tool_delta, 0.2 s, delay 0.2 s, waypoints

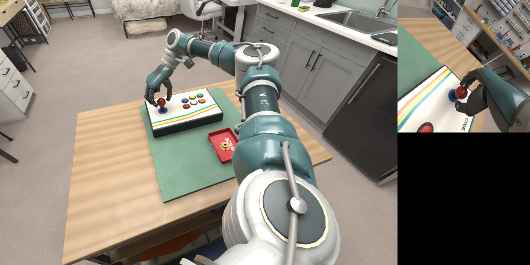R -149 441 577, 0 100 0, -85 0 -53, 41, tips 15 18 124, 24 75 125, 6 75 125, -10 40 66, -21 39 59. Head -56 47. Camera 556, 0 74 68, 100 0 0

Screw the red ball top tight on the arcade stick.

R499503500500500440501m500500500r500501500l501500498 E501500
